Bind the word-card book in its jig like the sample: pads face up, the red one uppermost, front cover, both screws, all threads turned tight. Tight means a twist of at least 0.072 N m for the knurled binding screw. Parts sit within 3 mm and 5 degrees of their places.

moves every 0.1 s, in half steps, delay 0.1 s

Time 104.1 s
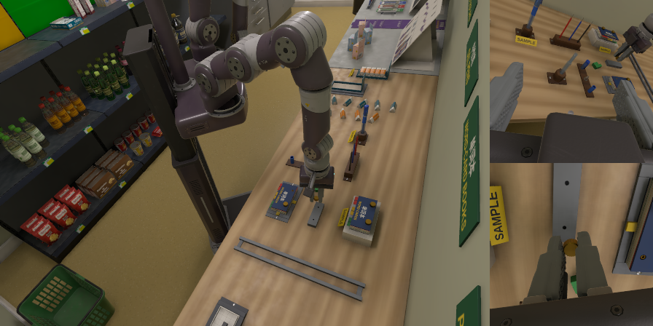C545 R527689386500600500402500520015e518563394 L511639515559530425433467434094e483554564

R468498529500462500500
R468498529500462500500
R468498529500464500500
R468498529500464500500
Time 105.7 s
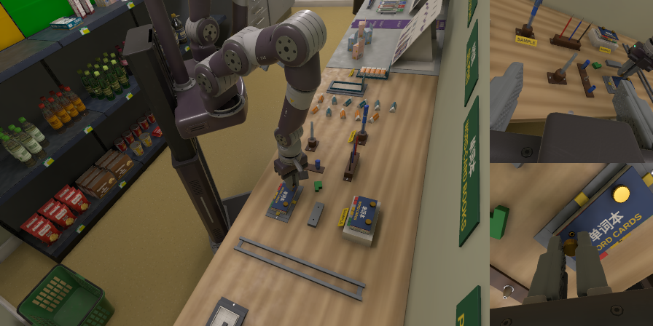C545 R510690402500600500412500452015e519563395 L511639515559530425433467434094e483554564

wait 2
R497504499
R499510496
R499512496
R497512499
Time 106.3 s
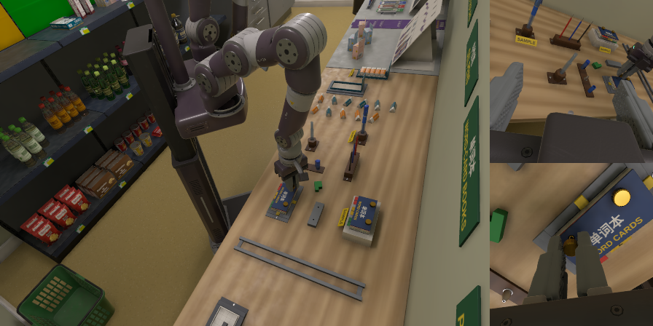C545 R511691401500600500412500452015e519565394 L511639515559530425433467434094e483554564

R498510501
R498508501
R498506501
R498506501
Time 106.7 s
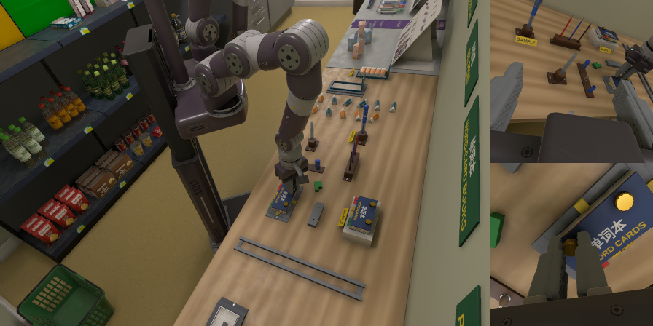C545 R511694401500600500412500452015e520567393 L511639515559530425433467434094e483554564

hold
hold
hold
R498496501
R497486503
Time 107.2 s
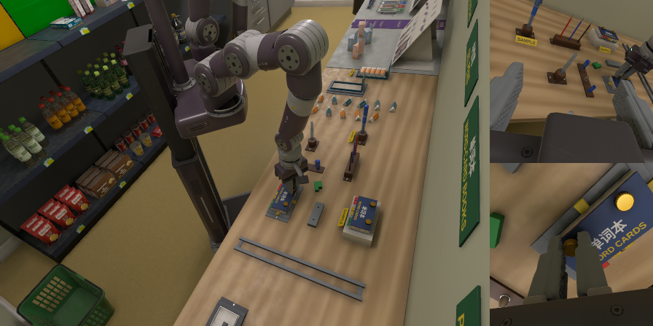C545 R510694401500600500412500452015e520568393 L511639515559530425433467434094e483554564

R495480504
R496480506
R497486503
hold
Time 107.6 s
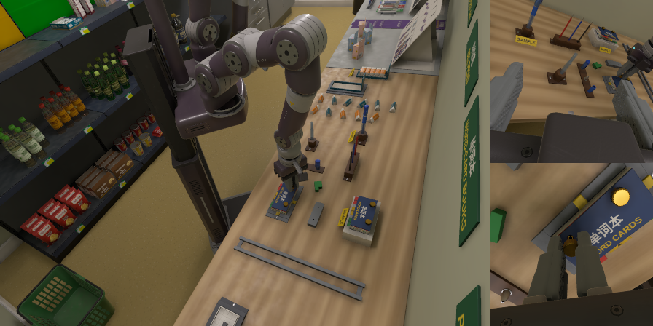C545 R510691401500600500412500452015e519564394 L511639515559530425433467434094e483554564

hold
hold
hold
R500504500
R500508500
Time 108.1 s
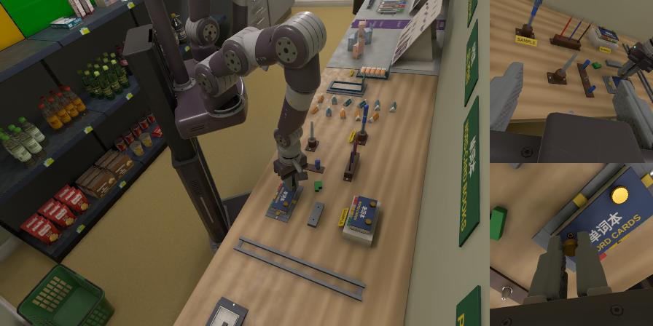C545 R510690401500600500412500452015e519564395 L511639515559530425433467434094e483554564

R500510500
R500510500
R500510500
R498508501
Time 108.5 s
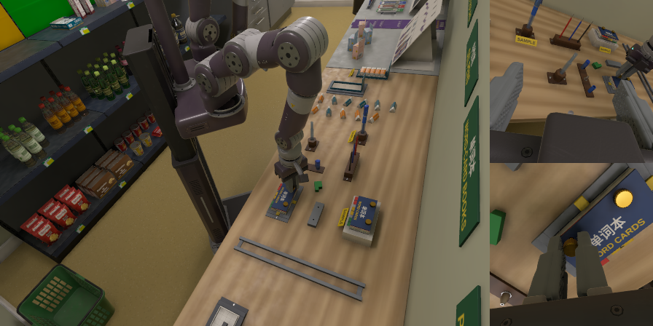C545 R511693401500600500412500452015e519566394 L511639515559530425433467434094e483554564

R498506501
R498506501
hold
R498500501
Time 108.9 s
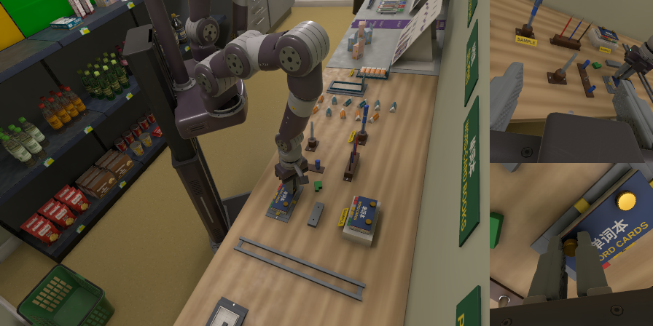C545 R510694401500600500412500452015e520568394 L511639515559530425433467434094e483554564

hold
hold
R498498501500550500500
R498498501500600500500
R496500501498622501500
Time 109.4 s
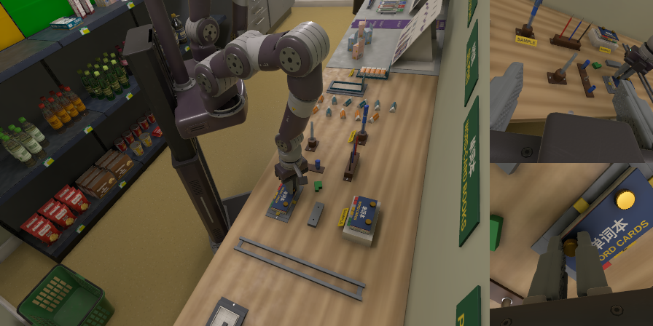C545 R511695401500600500407500464015e520568393 L511639515559530425433467434094e483554564

R496498501498624501500
R496498501498624501500
R498500501500624500500
R499500503500624500500
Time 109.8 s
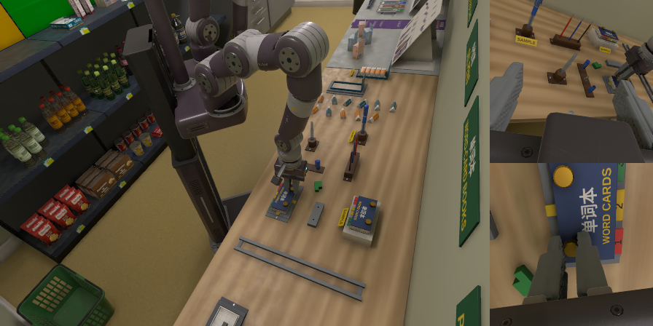C545 R510695401500600500413500549015e520569393 L511639515559530425433467434094e483554564

R499498503498624501500
R498500501499624503500
R498500501500624500500
R498498501498624501500
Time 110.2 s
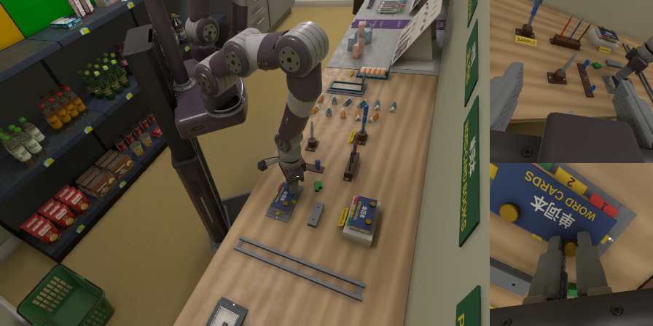C545 R510695401499600500485500599015e520569394 L511639515559530425433467434094e483554564

R498500501498624501500
R501500502498624501500
R501500502500624500500
R500500500500624500500
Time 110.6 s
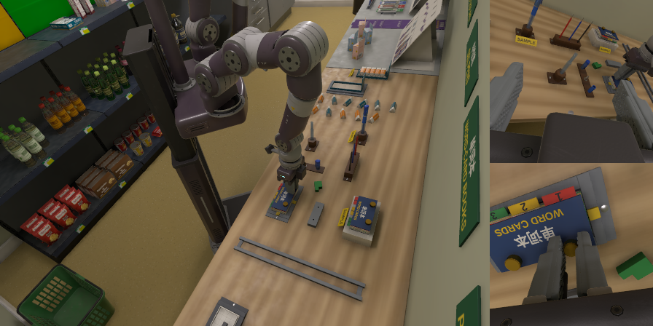C545 R510695402499600500576501566015e520568394 L511639515559530425433467434094e483554564

R500500500497624499500
R500500500498624501500
R500500500498624501500
R499500498498624501500
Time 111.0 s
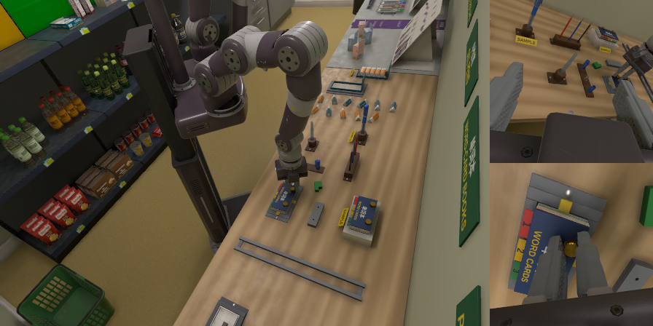C545 R511695402500600500600500493015e519568394 L511639515559530425433467434094e483554564

R497500499498624501500
R497500499498624501500
R497500499498624501500
R497500499498624501500
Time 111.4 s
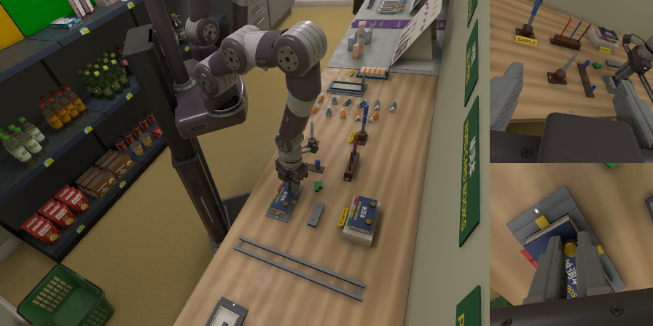C545 R511695401500600500557501418015e519568394 L511639515559530425433467434094e483554564

R498500501498610501510
R498500501498526501509
R498500501500434500500
R498498501500386500500
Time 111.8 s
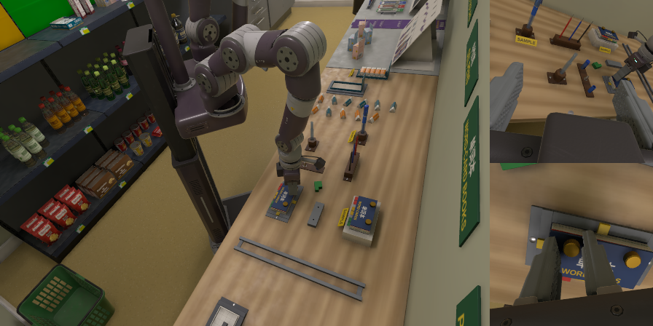C545 R511695401500600500498500400024e519569394 L511639515559530425433467434094e483554564

R498498501502376499500
R499498503502374499500
R499498503501374497500
R498498501501376497500
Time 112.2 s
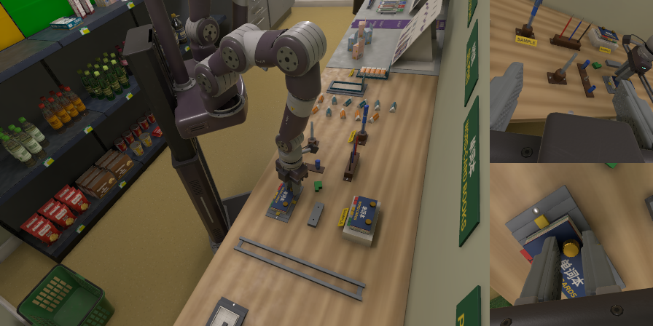C545 R511695401499600500574501433024e519569395 L511639515559530425433467434094e483554564

R496498501502376499500
R498498501500376500500
R498498501500376500500
R498498501500376500500
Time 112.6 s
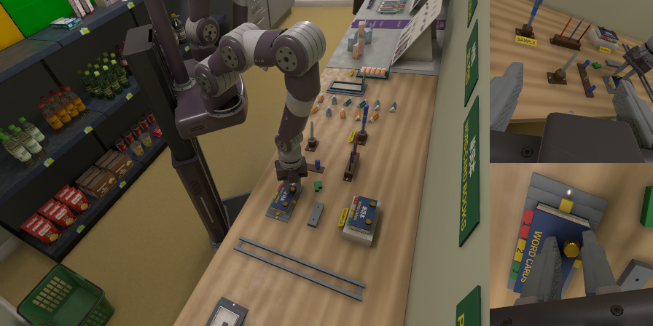C545 R511695401500600500596500527024e519568395 L511639515559530425433467434094e483554564

R498498501502376499500
R498498501502376499500
R498498501502376499500
R498498501500376500500
